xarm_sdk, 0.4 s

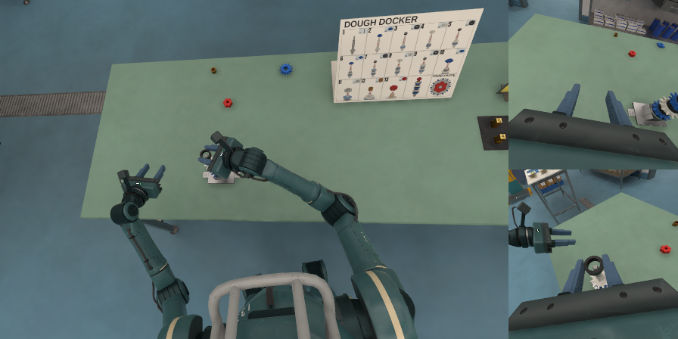R 564 111 229, 51 67 -54, 79 -61 -1, 33. L 608 318 128, 79 -28 -55, -35 -94 -1, 48. Base. Camera 184 -68 1074, 33 5 -94, -23 -97 -13
right.set_servo_cartesian([563.5, 110.5, 228.8, -178.9, -57.2, 51.4])
right.set_gripper_position(253)
left.set_servo_cartesian([607.5, 317.6, 128.2, -178.4, -56.7, -21.7])
left.set_gripper_position(373)
base.move(0.0, 0.0, 0.0)

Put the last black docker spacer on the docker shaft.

right.set_servo_cartesian([564.3, 111.5, 184.3, -178.9, -57.3, 51.4])
right.set_gripper_position(0)
left.set_servo_cartesian([607.5, 317.5, 128.3, -178.5, -56.7, -21.7])
base.move(-0.2, -0.1, 0.0)
